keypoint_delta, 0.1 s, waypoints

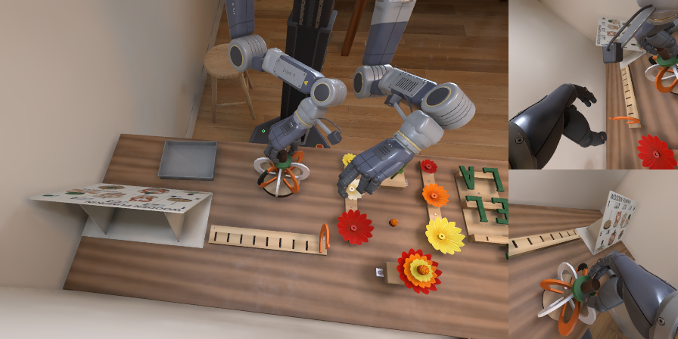R 59 725 396, 0 100 0, -93 0 -36, 35, tips 15 22 125, 24 72 125, 7 72 125, -10 40 66, -21 39 59. L 221 603 239, -8 93 -35, 94 18 28, 63, tips 15 -8 124, 24 -85 126, 6 -86 125, -10 -40 66, -21 -39 59. Base. Camera 908, -3 90 43, 100 4 0

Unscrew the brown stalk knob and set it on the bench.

R501500500493499499504499502t500505500i499497501m500495500r500500500l500500500 L500500499495500501503502503t500500500i500499500m500501500r500500500l500500500 B500500500
